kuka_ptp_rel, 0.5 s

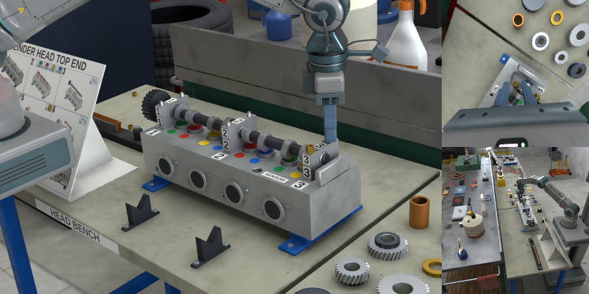R joints 51 58 -10 57 10 66 170, 437 -559 188, 0 0 -100, -77 -63 0, 26. Torso joints 600. Base. Camera -470 -1262 712, 61 67 -43, 71 -70 -9

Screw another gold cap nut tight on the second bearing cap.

PTP_REL {A1 -5.11, A2 -12.36, A3 0.03, A4 16.62, A5 -3.52, A6 -5.62, A7 -6.99}
GRIP(32.2)
